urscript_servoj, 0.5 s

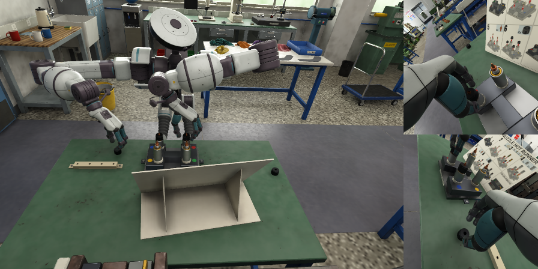R joints 128 80 -83 130 95 -59 0, 587 -260 65, 0 0 -100, 64 77 0, 39, tips 21 29 153, 34 88 155, 9 88 154. L joints 157 23 -107 117 104 -110 166, 605 55 122, 1 0 -100, -18 -98 0, 39, tips 22 -28 153, 34 -87 154, 9 -88 154. Torso joints 249. Base. Camera 1422 32 717, -81 9 -58, 7 100 6
servoj([2.2324, 1.4026, -1.4474, 2.2751, 1.6539, -1.0235, 0.0046]) # right
rq_move(172) # right
set_thumb([0.021, 0.029, 0.153]) # right
set_index([0.034, 0.088, 0.155]) # right
set_middle([0.009, 0.088, 0.154]) # right
servoj([2.7439, 0.4080, -1.8721, 2.0502, 1.8098, -1.9259, 2.9029]) # left
rq_move(171) # left
set_thumb([0.022, -0.028, 0.153]) # left
set_index([0.034, -0.087, 0.154]) # left
set_middle([0.009, -0.088, 0.154]) # left
set_torso([0.249])
set_base([0.000, 0.000, 0.0000])

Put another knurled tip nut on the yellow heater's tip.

servoj([2.1762, 1.4082, -1.4684, 2.2811, 1.6002, -0.9706, 0.0004]) # right
set_thumb([0.022, 0.028, 0.154]) # right
set_index([0.034, 0.088, 0.154]) # right
servoj([2.7437, 0.4075, -1.8711, 2.0521, 1.8050, -1.9261, 2.8950]) # left
rq_move(213) # left
set_thumb([0.022, -0.037, 0.153]) # left
set_index([0.033, -0.080, 0.155]) # left
set_middle([0.009, -0.080, 0.154]) # left
set_base([0.000, 0.000, 0.0003])
